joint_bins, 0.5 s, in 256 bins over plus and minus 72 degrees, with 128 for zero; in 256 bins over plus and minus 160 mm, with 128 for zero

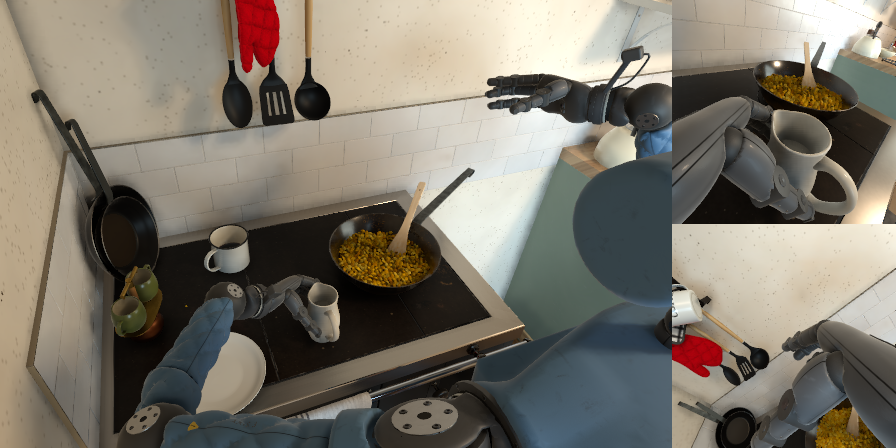R joints 65 40 -18 123 60 -75 109, 514 -151 492, 30 93 -20, 94 -33 -9, 96, tips 17 -13 122, 29 106 124, 6 107 125, -18 107 121. L joints 58 56 -71 86 127 -44 -11, 499 200 71, -35 -66 -67, -89 46 0, 88, tips 17 6 124, 28 -98 125, 6 -99 125, -17 -98 121. Torso joints 388. Camera -94 414 803, 73 -30 -62, -36 -93 3

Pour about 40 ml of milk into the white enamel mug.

128 128 128 128 128 128 128 255 128 128 128 128 128 128 128 128 128 128 128 128 131 132 130 131 127 127 134 255 128 134 126 129 122 127 128 121 128 128 121 128 128
